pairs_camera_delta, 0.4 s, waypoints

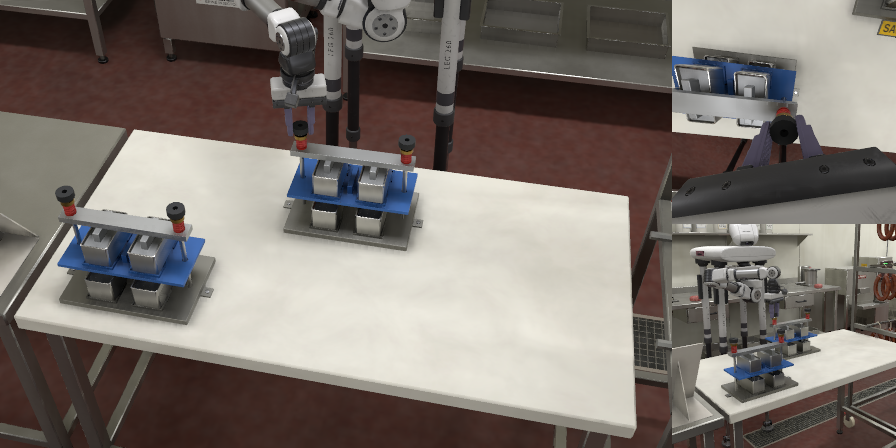R -76 -204 1817, 1 72 69, -99 9 -8, 32. Base. Camera 2140, -1 -72 -69

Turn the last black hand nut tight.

position x=+1 y=-2 z=+1 rotation rx=+0.4 ry=+36.9 rz=+35.5 grip=-10 | base forward=+0 left=+0 turn_left=+0.0
